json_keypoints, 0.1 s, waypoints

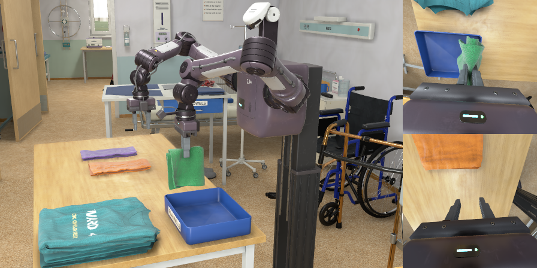R 490 -264 1062, 0 0 -100, -100 -9 0, 44. L 418 135 1062, 0 0 -100, 0 -100 0, 10. Base. Camera 829 1510 1530, -31 -91 -27, -95 32 0
{"right": {"points": [489.9, -263.8, 1182.2, 522.1, -260.8, 1062.2, 458.1, -266.4, 1062.1]}, "left": {"points": [418.4, 135.3, 1182.0, 418.4, 120.5, 1062.0, 418.2, 150.1, 1062.0]}, "base": [0.0, 0.0, 0.000]}

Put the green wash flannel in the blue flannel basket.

{"right": {"points": [489.9, -263.3, 1182.3, 522.2, -260.2, 1062.4, 458.1, -265.7, 1062.2]}, "left": {"points": [416.2, 135.5, 1180.0, 416.5, 123.1, 1059.9, 416.3, 148.6, 1060.0]}, "base": [0.0, 0.4, 0.000]}
